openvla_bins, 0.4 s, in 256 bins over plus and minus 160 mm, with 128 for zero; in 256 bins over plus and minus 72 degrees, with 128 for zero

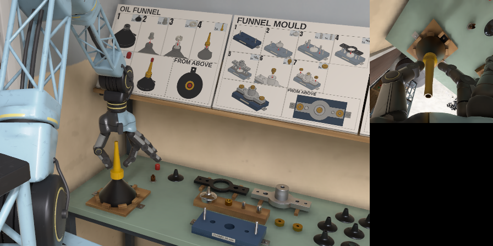R -214 123 1424, -4 93 36, 95 -8 29, 32, tips 0 -29 176, 30 124 157, 0 26 177, -30 123 159. Camera 1607, 3 -93 -37

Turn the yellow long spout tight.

127 128 129 131 60 101 53 128 128 128 128 128 128 128 128 128 128 128 128
